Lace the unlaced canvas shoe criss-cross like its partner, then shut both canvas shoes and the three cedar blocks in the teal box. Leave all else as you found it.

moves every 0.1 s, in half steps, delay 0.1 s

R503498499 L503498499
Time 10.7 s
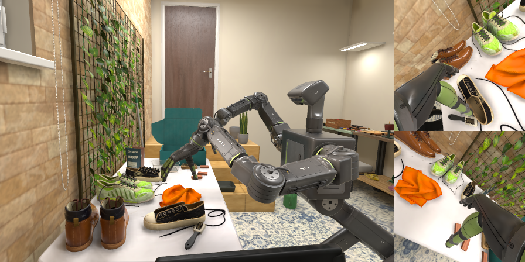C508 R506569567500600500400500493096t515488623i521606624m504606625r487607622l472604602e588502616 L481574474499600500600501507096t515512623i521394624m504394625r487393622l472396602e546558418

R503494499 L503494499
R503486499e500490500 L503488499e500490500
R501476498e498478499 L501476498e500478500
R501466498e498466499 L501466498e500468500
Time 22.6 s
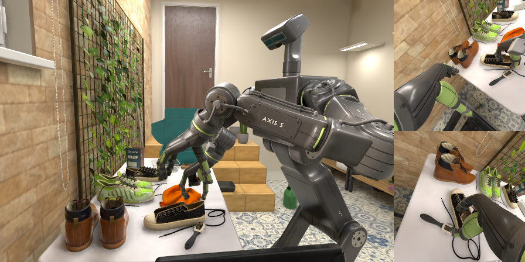C508 R496585449504599484406510534044t515517624i524576625m506577625r490540566l479539559e503544523 L492549397508599515590499456096t515512623i521394624m504394625r487393622l472396602e580521361

R503534480t499497500i500502500m500502500r500500501l500500501
Ri500502500
hold
hold
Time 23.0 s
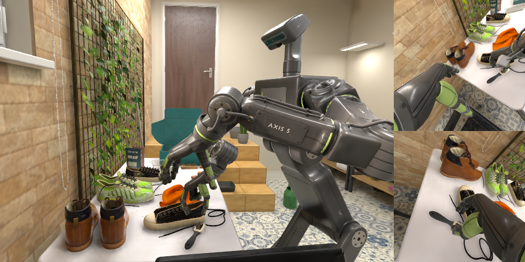C508 R497593444505599484406510534040t515520624i523575625m506575625r490540566l478539560e506546519 L493550397508598516588500453096t515512623i521394624m504394625r487393622l472396602e581521361

hold
hold
L503498503
R499498504
hold
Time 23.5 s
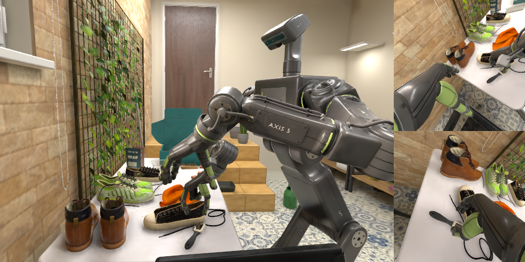C508 R497593444505599484406510534043t515518624i524576625m507576625r490540566l478539560e506546519 L493550397508598516588500453096t515512623i521394624m504394625r487393622l472396602e581521361

hold
R502502501t500501500i500499500m500499500
R501524496501500503500t501503500l501500499
R503550492504502506500t501507500i500497500m500497500r500500498l501500498
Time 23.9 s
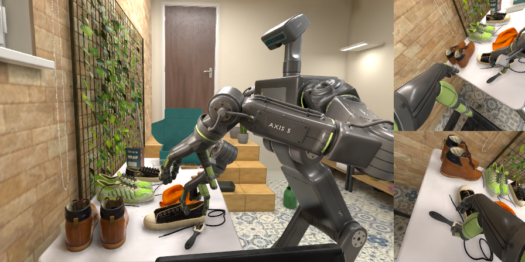C508 R496594444505599484406510534043t515518624i524576625m507576625r490540566l478539560e506546519 L493550397508598516588500453096t515512623i521394624m504394625r487393622l472396602e581521361

R502558494504502506500t500501500i500499500m500499500r500500499l501500500 L501496503
R501552496502500505500t500505500i500497500m500497500r500500499l500500499
R501544498t500498500i500499500m500499500r500500501l500500501e511508491
R502536501e508506494
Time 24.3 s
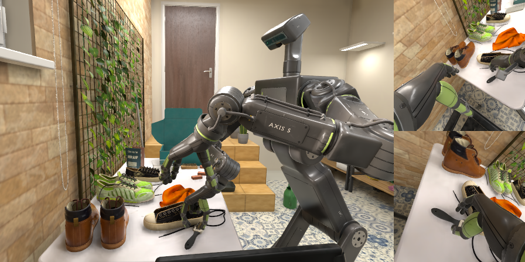C508 R496606442501599487406505535035t515523624i523573625m506573625r490540565l479539559e510549516 L493550396508598516588500453096t515512623i521394624m504394625r487393622l472396602e581521361

R501520503
hold
hold
Rt500504500i500496500m500496500
hold
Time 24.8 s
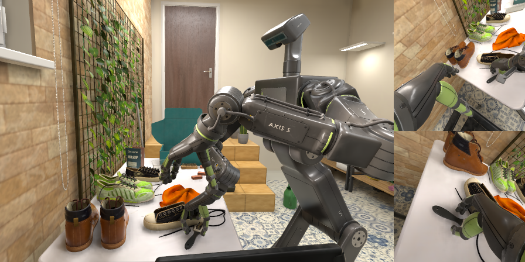C508 R496610442501599487406505535037t515520624i523573625m506573625r490540566l479539560e512550516 L493550397508598516588500453096t515512623i521394624m504394625r487393622l472396602e581521361

Ri500495500m500496500
R501498503t500503500i500495500m500496500
Rt500503500m500496500
Rt500503500i500495500m500496500
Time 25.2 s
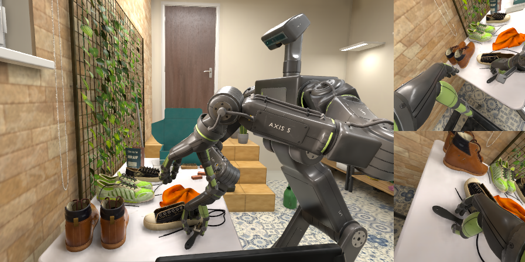C508 R496610442501599487406505535028t515524624i523567625m506568625r490540566l479539560e512550516 L493550397508598516588500453096t515512623i521394624m504394625r487393622l472396602e581521361

Rt500504500i500495500m500496500
Rt500504500i500495500m500496500
Rt500504500i500495500m500496500
Rt500504500i500495500m500496500
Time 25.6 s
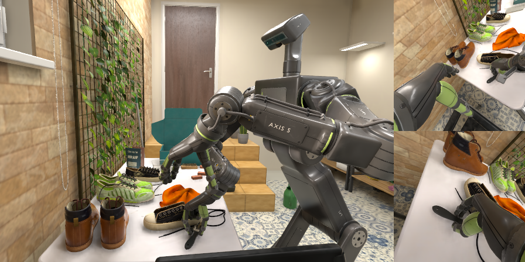C508 R496610442501599487406505535018t515529624i524561625m506563625r490540566l479539560e512550516 L493550397508598516588500453096t515512623i521394624m504394625r487393622l472396602e581521361

Rt499504500i500495500m500496500
Rt499504500i500495500m500496500
Rt500504500i500495500m500496500
Rt500504500i500495500m500496500
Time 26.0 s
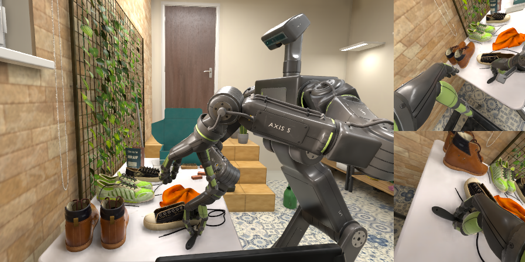C508 R496610442501599487406505535008t515533624i524555626m506558625r490540566l479539560e512550516 L493550397508598516588500453096t515512623i521394624m504394625r487393622l472396602e581521361

Rt500504500m500495500
Rt500504500m500495500
Rt500504500m500496500
Rt500504500
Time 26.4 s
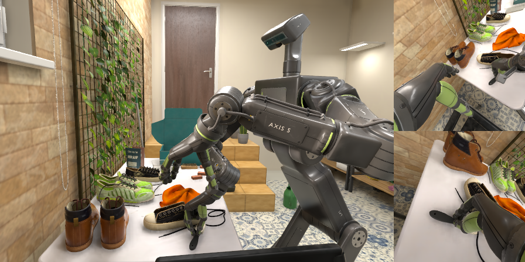C508 R496610442501599487406505535000t515538624i524551626m506553625r490540566l479539560e512550516 L493550397508598516588500453096t515512623i521394624m504394625r487393622l472396602e581521361

Rm499500500
Rt500504499i499497499m500497499r500500499l500500499
Rt501509497i499495498m500495498r500500497l500500497
R502494501t501511495i498494497m500494497l501500497
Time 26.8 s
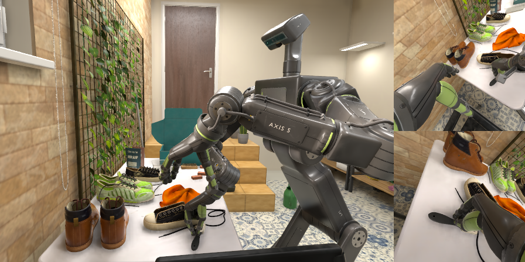C508 R496610442501599487406505535000t515541625i524551626m506551625r490540566l479539560e512550516 L493550397508598516588500453096t515512623i521394624m504394625r487393622l472396602e581521361

R501474496t500503499i500498499m500498499r500500497l501501497
R503450492r500500497l501501498
R501428496l500501498e480474491
R502416501r500501498e465454490
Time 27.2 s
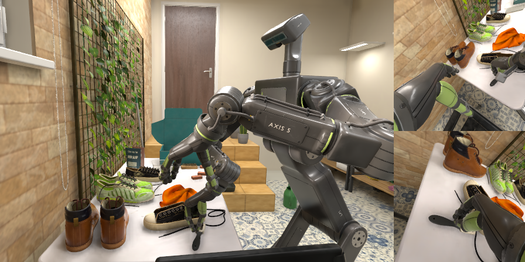C508 R496605441501599487406505535000t515541624i524550625m507550625r490540562l479540556e511549515 L493550397508598516588500453096t515512623i521394624m504394625r487393622l472396602e581521361

R501408504e456438487
R501410504e456430487
R501442504e472450488
R501478503
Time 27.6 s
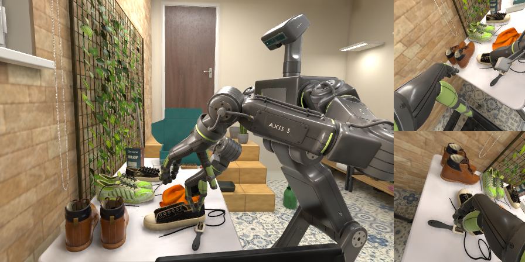C508 R496586441501599486406505535000t515541624i524550625m507550625r490541560l479540555e502537513 L493550397509598516588500453096t515512623i521394624m504394625r487393622l472396602e581521361

hold
hold
R503520503502496501500t500501499i499501500m500501500r500500501
R507540504504490501500t500493500i501509501m500509501r500500502l500500502
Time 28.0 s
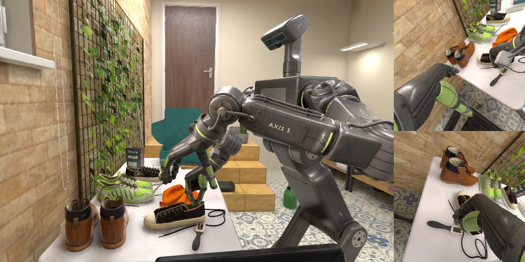C508 R496584441501599487406506535000t515541624i524550625m507550625r490541560l479540555e501535513 L493550397508598516588500453096t515512623i521394624m504394625r487393622l472396602e581521361

R509550503504486499500t500484500i501516501m501519500r500498503l500499504
R508548503504486499500t500481500i501518500m500520500r500498504
R507548504506488500500i499515500r500499503l501499503
R507548504504488501500t500493500m499506500l500500501
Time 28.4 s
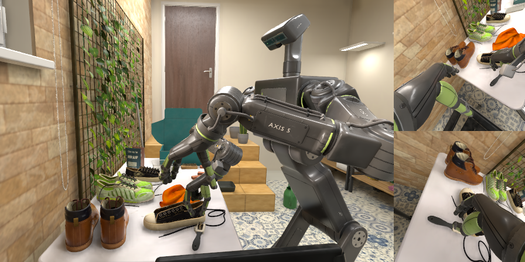C508 R498594441502600490404505526022t515528624i525564626m507566625r490539564l478539558e503538514 L493550397508598516588500453096t515512623i521394624m504394625r487393622l472396602e581521361

R508548503504488501500i499504500r500501501l500500501e520530505
R505546504504490499500e525538506
R504542501503494499500e528538505
R501538503e522528503
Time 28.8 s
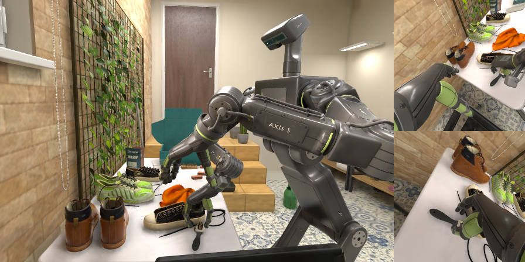C508 R499605442503600494402504518036t515521624i524572626m506572625r490540566l478539560e506544515 L493550397508598516588500453096t515512623i521394624m504394625r487393622l472396602e581521361

R502530501e518520502
R501522503e515516501
R501510503
hold
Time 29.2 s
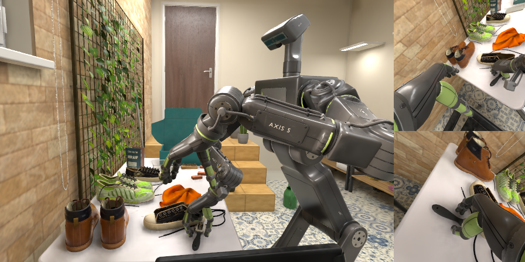C508 R499612442503600495402504517036t515521624i524572626m506572625r490540566l478539560e511549515 L493550397508598516588500453096t515512623i521394624m504394625r487393622l472396602e581521361

hold
R501498503t500505500i500494499m500496500
R501496503i500494499
Rt500505500i500495500m500496500
Rt500504500i500497500m500496500
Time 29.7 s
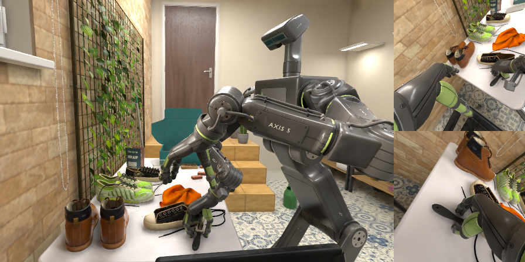C508 R499612442503600495402504517029t515524624i524568625m506569625r490540566l478539560e511550515 L493550397508598516588500453096t515512623i521394624m504394625r487393622l472396602e581521361

Rt500504500i500497500m500496500
Rt500504500i500496500m500496500
Rt500504500i500496500m500496500
Rt500504500i500496500m500496500
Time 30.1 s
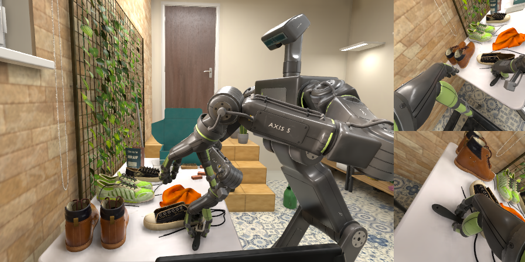C508 R499612442503600495402504517020t515529624i524564625m506564625r490540566l478539560e511550515 L493550397508598516588500453096t515512623i521394624m504394625r487393622l472396602e581521361

Rt500504500i500496500m500496500
Rt500504500i500496500m500496500
R502496501t500499500i500496500m500495500
R503482497t500502500i500499500m500499500
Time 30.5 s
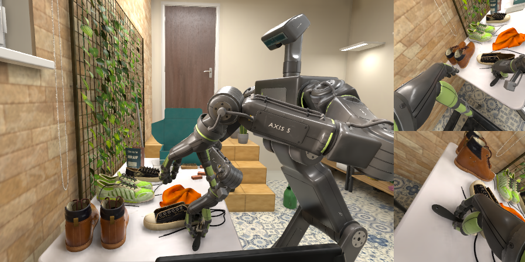C508 R499612442503600495402504517013t515532625i524560625m506560625r490540566l478539560e511550515 L493550397508598516588500453096t515512623i521394624m504394625r487393622l472396602e581521361

R502466494t500507498i499499499m500499499r500500499l501500499
R501450496t501513496i499498499m500498498r500500497l501500497
R500442500t501513496i499496499m500496498
R501430504i500495498m500495498r500500497
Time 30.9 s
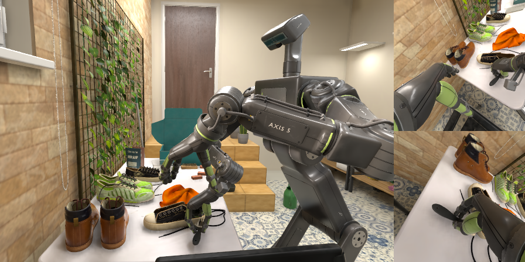C508 R499606441503600495402504517008t515536624i523559625m506559625r490540565l479539559e509548515 L493550397508598516588500453096t515512623i521394624m504394625r487393622l472396602e581521361

R502420507i500497499r500500497l501500498e477470499
R501416509t499494503i501499501m500499502r500500503l500500503e476466496
R499422508t499495503m500499502
R501452504t499497503i500498501m500498502
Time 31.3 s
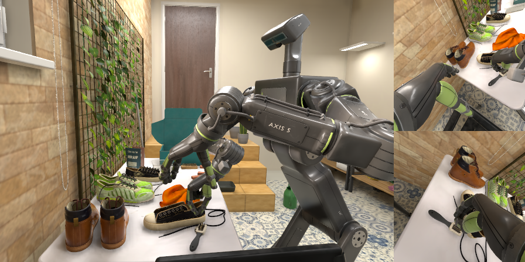C508 R499590441503600494402504517000t516543622i523555624m506555624r490540562l479539556e505542515 L493550397508598516588500453096t515512623i521394624m504394625r487393622l472396602e581521361

R501482503t500502501i500496500m500495500
Rt500504500i500496500m500496500
R501498503499500502500t500504499i500498500m500498499
Rt500508497i499496499m499496498r500501498l500500498
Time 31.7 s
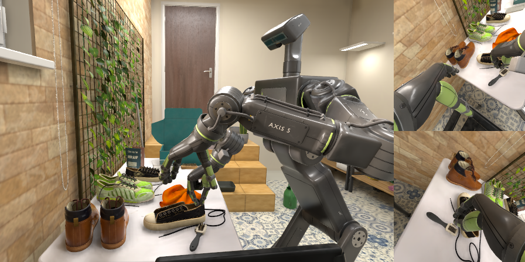C508 R499583442503600495402504517000t515541625i524552625m507551626r490540566l479539560e504540514 L493550397508598516588500453096t515512623i521394624m504394625r487393622l472396602e581521361

Rt501513496i498494498m499494497r500500497l500500497
Rt500504499i499498499m500497499l501500497
Rr500500497l501500497 Li499500500m500507500r500502500
Ri500498499 Li497500500m500533494r500520501l501508504
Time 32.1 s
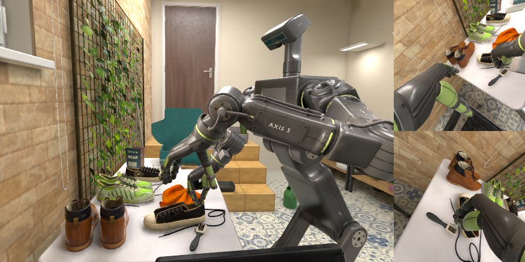C508 R499584442502600494402503517000t515543624i523551625m506550625r490540563l479539557e504540514 L493550397508598516588500453096t515512623i521394624m504394625r487393622l472396602e581521361

Rl500501498 Li495500500m501555473r501552487l503537506
Rr499501499 Li495500500m502551457r502562457l507561486
Lm502528460r502542447l506555457
Lm501509478r502515460l504527453
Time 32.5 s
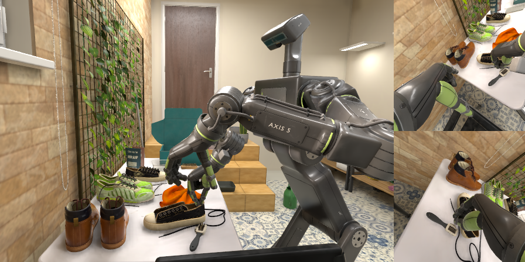C508 R499584442502600494402503517000t515542624i524551625m507550625r490541561l479540555e504540514 L493550397508598516588500453076t515512623i516395624m505448600r488445607l474434607e581521361

Lm500502492r501502487l501504472
Lm500501495r500500498l500499493
Lr500500498l501500498
Lr500499497l500500498
